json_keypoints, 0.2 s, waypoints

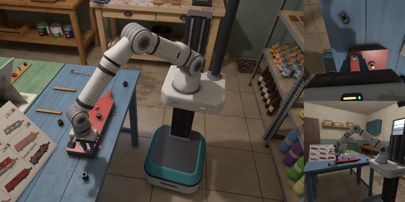R 564 -360 59, -1 1 -100, 13 -99 -1, 25. Base. Camera 1042 67 898, -70 -19 -68, -27 96 1
{"arm": {"points": [565.7, -360.8, 179.4, 561.6, -337.8, 59.6, 567.3, -382.5, 59.3]}, "base": [0.0, 0.0, 0.000]}

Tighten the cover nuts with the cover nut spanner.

{"arm": {"points": [548.1, -370.4, 205.1, 542.1, -342.1, 85.3, 551.6, -397.4, 84.9]}, "base": [0.2, 0.0, 0.000]}
